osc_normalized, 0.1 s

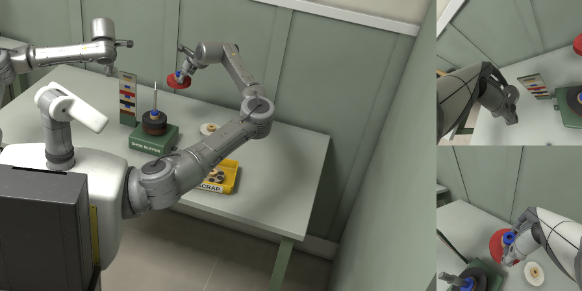R 779 -213 992, 2 45 -89, 100 -4 0, 16, tips 16 27 122, 18 71 124, 7 48 68, -11 47 60. L 704 27 1029, 0 0 -100, -98 -20 0, 26, tips 15 -21 122, 17 -78 124, 7 -49 68, -11 -47 60. Base. Camera -850 -347 1929, 80 -2 -60, 5 -99 10

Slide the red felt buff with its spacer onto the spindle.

[-0.052, 0.038, 0.115, -0.001, 0.001, 0.060, 0.98, 0.000, 0.000, 0.000, 0.000, 0.000, 0.000, 0.000, 0.000, 0.000, 0.000, 0.000, 0.000, 0.000, 0.000, 0.000, 0.000, 0.000, 0.000, 0.77, 0.000, 0.000, 0.000, 0.000, 0.000, 0.000, 0.000, 0.000, 0.000, 0.000, 0.000, 0.000, 0.000, 0.000, 0.000]
